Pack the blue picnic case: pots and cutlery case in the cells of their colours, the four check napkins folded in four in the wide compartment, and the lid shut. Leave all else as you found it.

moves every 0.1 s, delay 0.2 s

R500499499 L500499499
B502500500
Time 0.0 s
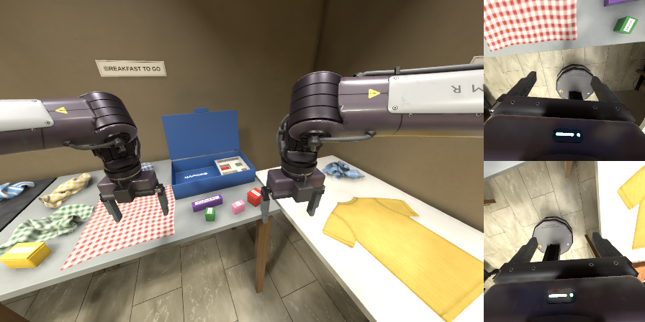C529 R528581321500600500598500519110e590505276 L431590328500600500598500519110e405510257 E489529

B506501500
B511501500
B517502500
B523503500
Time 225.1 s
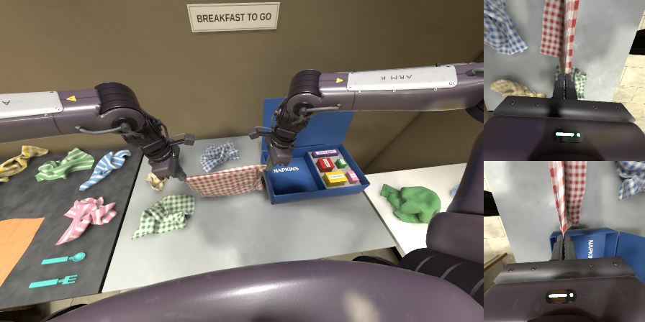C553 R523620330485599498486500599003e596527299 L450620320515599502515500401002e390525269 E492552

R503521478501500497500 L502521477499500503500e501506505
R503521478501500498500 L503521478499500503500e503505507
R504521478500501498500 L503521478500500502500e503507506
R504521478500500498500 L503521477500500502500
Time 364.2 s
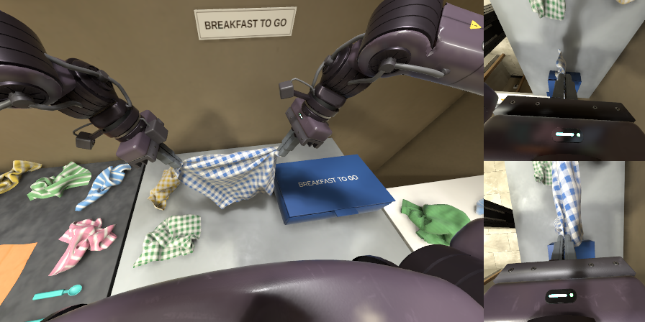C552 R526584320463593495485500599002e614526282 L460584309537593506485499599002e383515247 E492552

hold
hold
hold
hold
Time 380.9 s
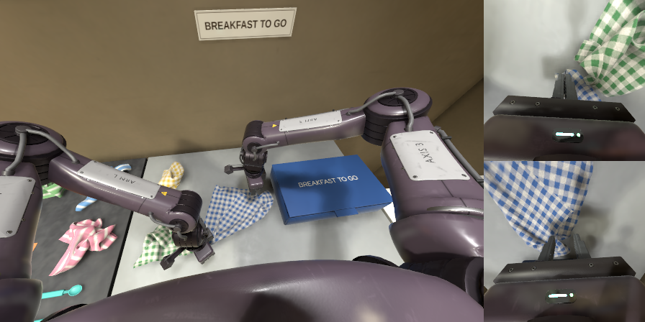C553 R510653329501600500480500598036e574551314 L466665275499600500437500578002e408553290 E492552

R487512497
R488512497500501500500
R489511497
R492512497
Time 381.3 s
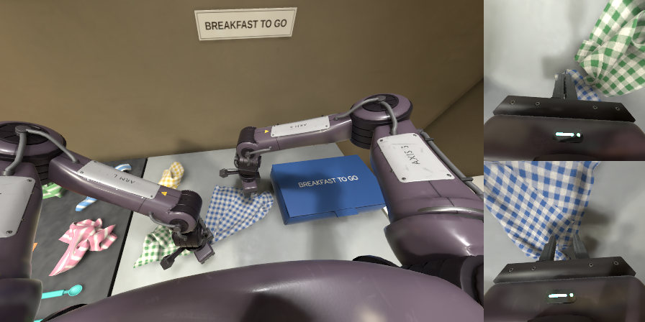C553 R504659328500600500482500598033e569555315 L467665275499600500437500578002e408553290 E492552

R495512498
R497511498
R498511498
R499506499
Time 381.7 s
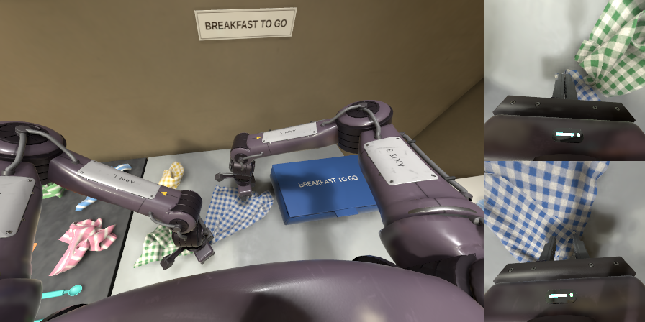C553 R501664327500600500483500599033e564559316 L467665275499600500437500578002e408553290 E492552

hold
hold
hold
hold
R500500499
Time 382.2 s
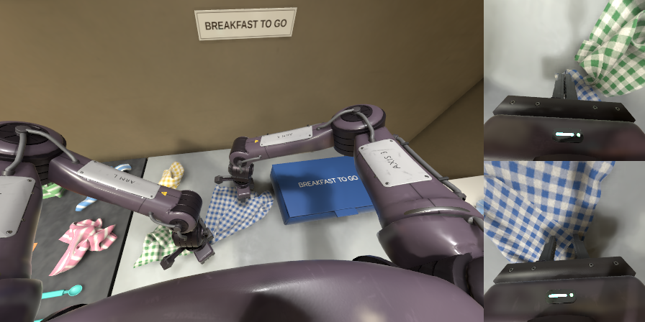C553 R500667327500600500483500599033e563561316 L467665275499600500437500578002e408553290 E492552

R500501499
R500502499
R500502499
R501503499
hold
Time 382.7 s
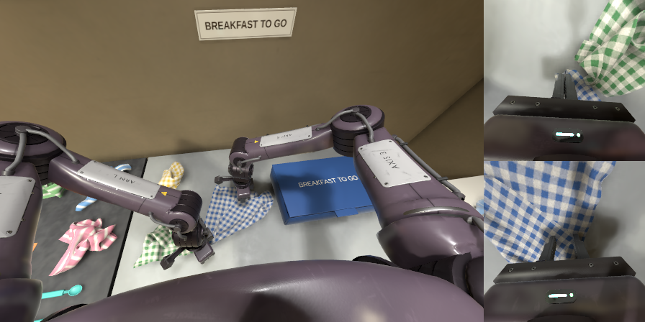C553 R500668327500600500483500599033e563561316 L467665275499600500437500578002e408553290 E492552

hold
hold
R501502499500500500497
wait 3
R501501499500501500497
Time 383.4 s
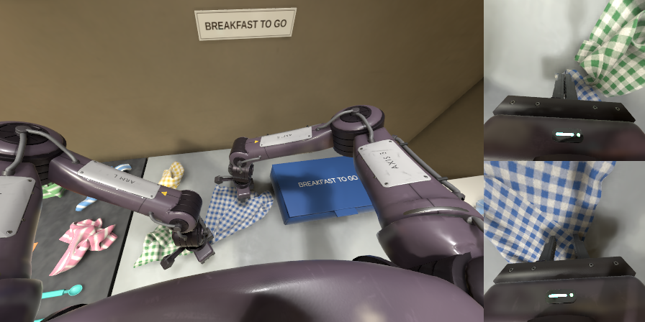C552 R500668328500600500483500598033e563561316 L467665276499600500437500578002e408553290 E492552

hold
R501502499500500500497
hold
R501502499500500500497
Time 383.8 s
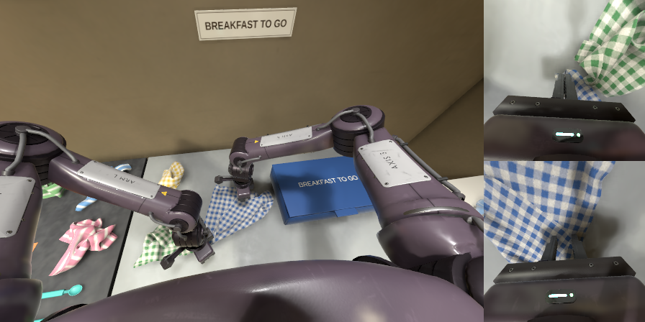C552 R500668328500600500484500599028e563561316 L467665275499600500437500578002e408553290 E492552

hold
R501502499500500500497
hold
R501502499500500500497
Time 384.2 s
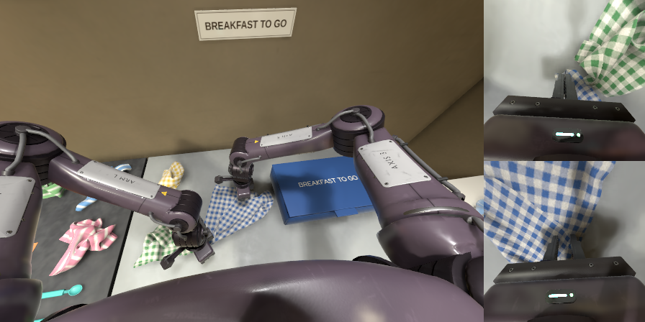C552 R500668328500600500483500599023e563561316 L467665276499600500437500578002e408553290 E492552

hold
R501502499500500500497
hold
R501501498500500500497
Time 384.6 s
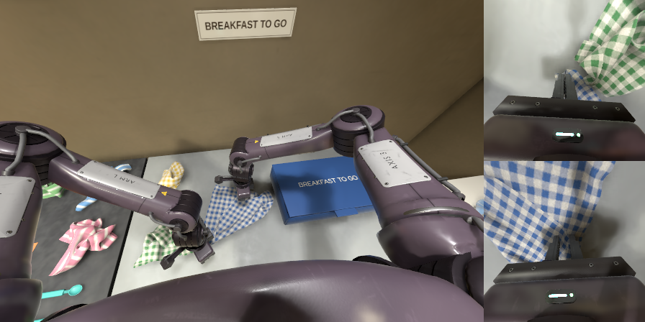C552 R500668328500600500483500599018e563561316 L467665275499600500437500578002e408553290 E492552

hold
R501502499500500500497
hold
R501502499500500500497
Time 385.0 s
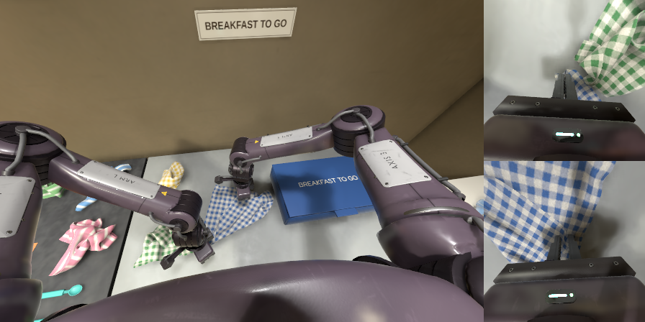C552 R500668327500600500483500599013e563561316 L467665275499600500437500578002e408553290 E492552

hold
R501502499500500500497
hold
hold
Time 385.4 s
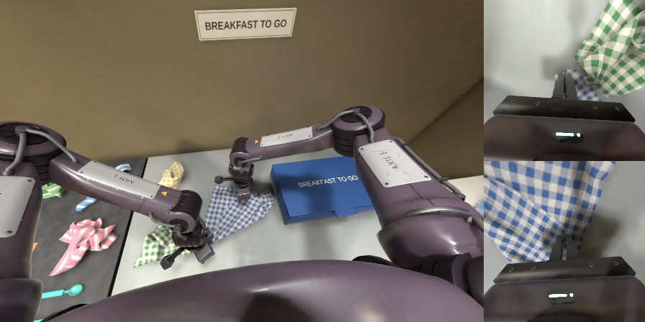C552 R500668328500600500483500599007e563561316 L467665275499600500437500578002e408553290 E492552

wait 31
R501494498
R502489496
R501487496
R501486495
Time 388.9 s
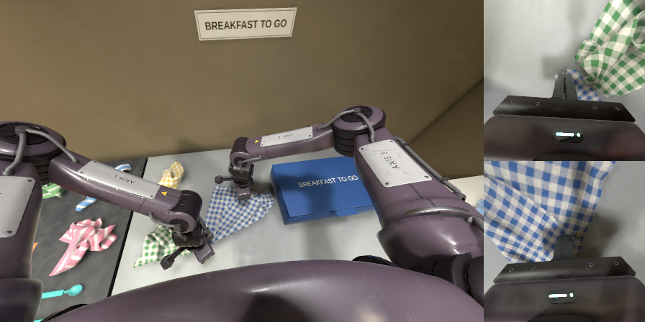C553 R500667327500600500483500599000e563561316 L467665275499600500437500578002e408553290 E492552

R502485496
R502486496500500499500
R501486496
R501486497
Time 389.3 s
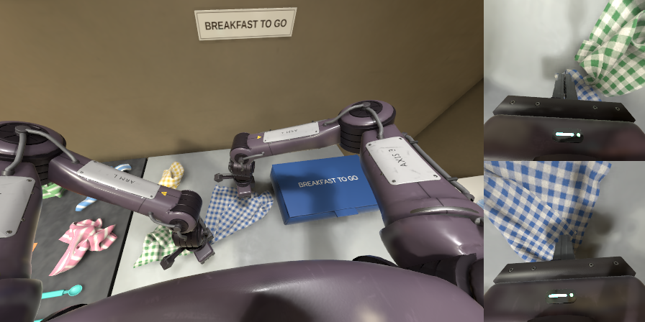C553 R500661326499600501483499599000e566558316 L467665275499600500437500578002e408553290 E492552

R502486496
R501487496
R501492497
R501497499
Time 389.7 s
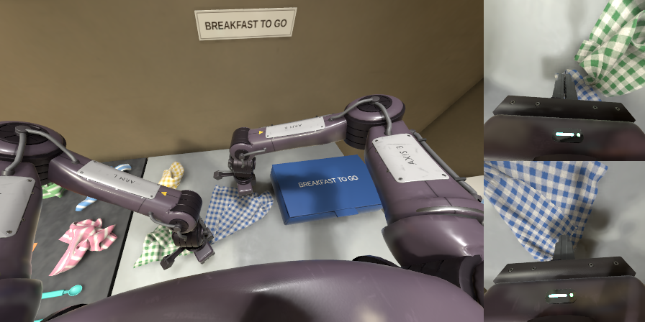C553 R501655325500600500483500599000e567555315 L467665275499600500437500578002e408553290 E492552

hold
hold
R500502500500492500540
R501504500500485500540
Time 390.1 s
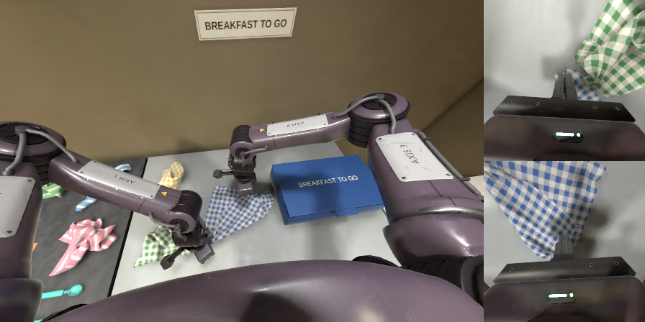C553 R501653324500600500483500599000e568554315 L467665275499600500437500578002e408553290 E492552

R502505501500483500540e496497501
R502505501500483500540e495496502
R502505501500483500536
R502505501500483500500
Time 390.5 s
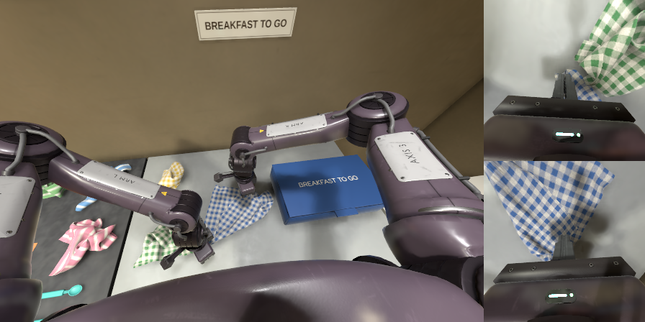C553 R501655325500600500466500594006e567553316 L467665275499600500437500578002e408553290 E492552

R501505501500484500500
R501505501500484500500
R502505501500483501500
R502505501500483501500
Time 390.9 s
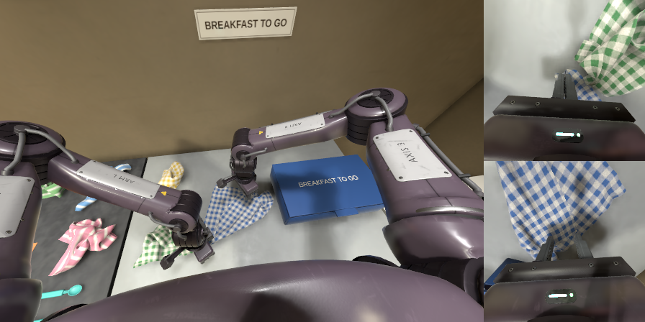C553 R502657326501600500443500582042e566552316 L467664275499600500437500578002e408553290 E492552

R502505501500483500500
R501505501500485500500
R501503500500491500500
hold
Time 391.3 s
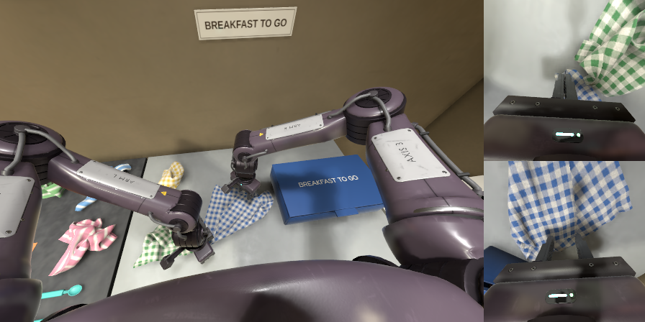C553 R502660327500600500423500564042e565552316 L466664275499600500437500578002e408553290 E492552

hold
R501505499500498500500
R503512499500495500500
R503515499500495500500e494506501
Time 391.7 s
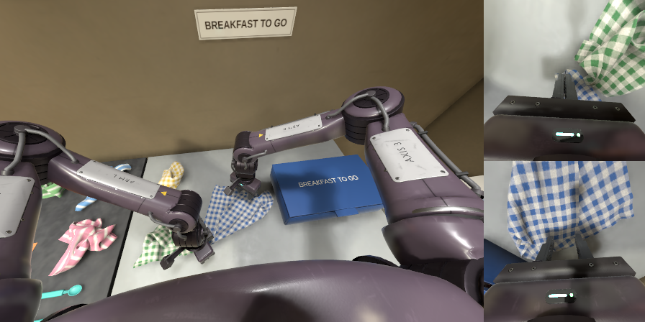C553 R503661327500600500418500557042e565552316 L467664275499600500437500578002e408553290 E492552

R502513500501495500500
R501507500
R501502499
hold
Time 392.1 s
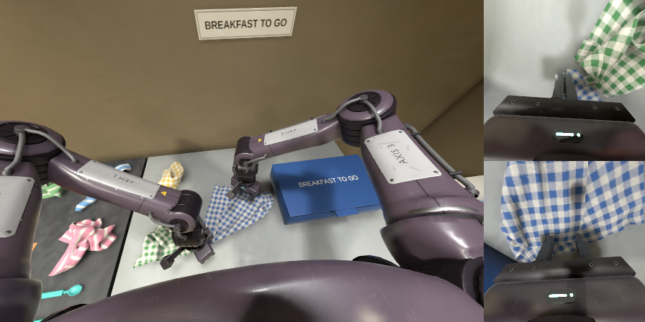C553 R504666327500600500414500551042e563554316 L467664275499600499437500578002e408553290 E492552

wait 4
R501501499
R501502499
hold
hold
R500502499
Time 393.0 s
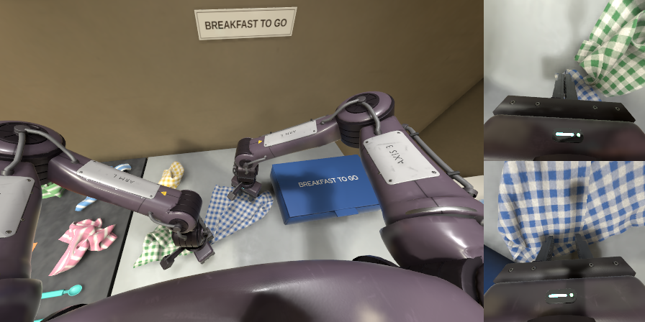C552 R504667327500600500414500550042e563554316 L467664275499600500437500578002e408553290 E492552

hold
hold
R501502499500500501497
hold
hold
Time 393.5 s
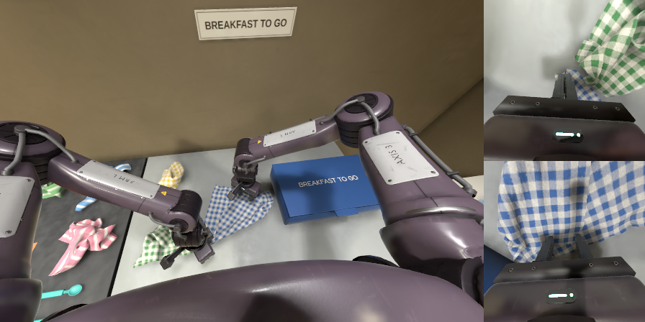C552 R504667327501600500414500550042e563554316 L467664275499600500437500578002e408553290 E492552

R501502499500500500497
R500502499500500500497
R500502499500500501497
hold
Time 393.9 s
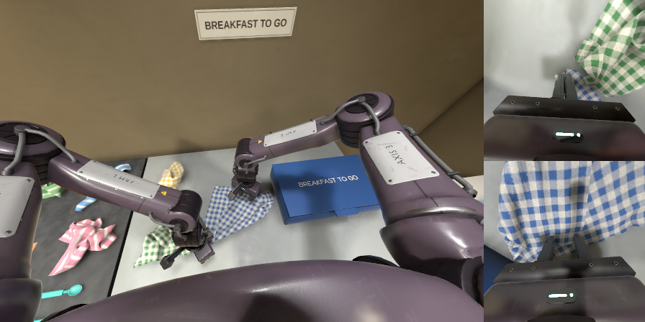C552 R504668327500600500414501550037e563555316 L467664275499600500437500578002e408553290 E492552

R501502499500500500497
hold
R501502499501500500497
hold
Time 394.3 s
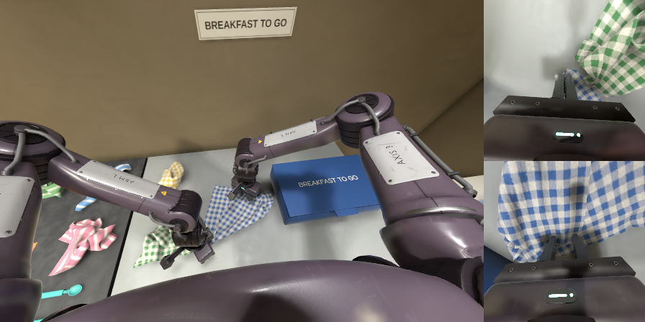C552 R504668327500600499414500550032e563555316 L466664275499600500437500578002e408553290 E492552

R501503499500500500497
hold
R501502499500500500497
hold
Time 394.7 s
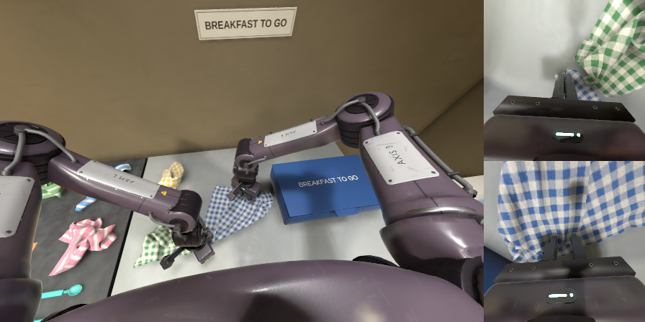C552 R504668327500600500414500550027e563555316 L467664276499600500437500578002e408553290 E492552

R501503499500500500497
hold
R501503498500500500497
hold
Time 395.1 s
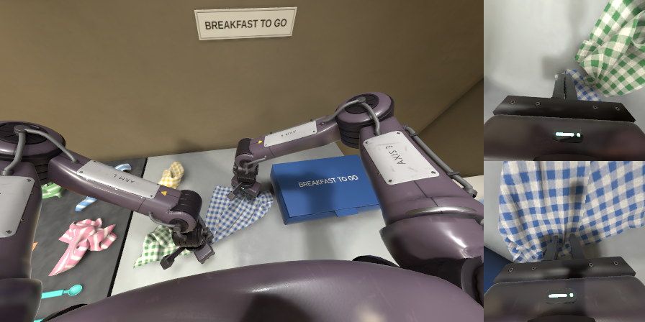C552 R504668327500600500414500550022e563555316 L467664276499600500437500578002e408553290 E492552

R501502499499500500497
hold
R501503499500500500497
hold
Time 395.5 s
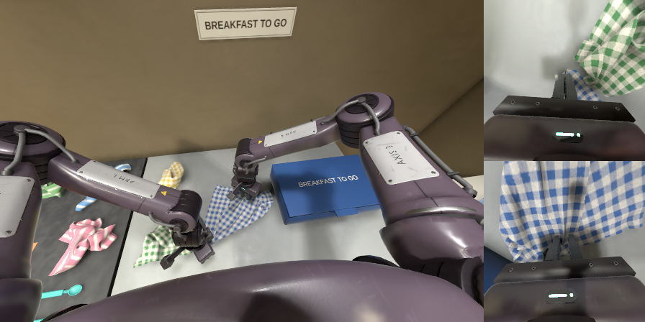C552 R504668327500600500414500550017e563555316 L466664276499600500437500578002e408553290 E492552

R501502498500500500497
hold
R501503499500500500497
hold
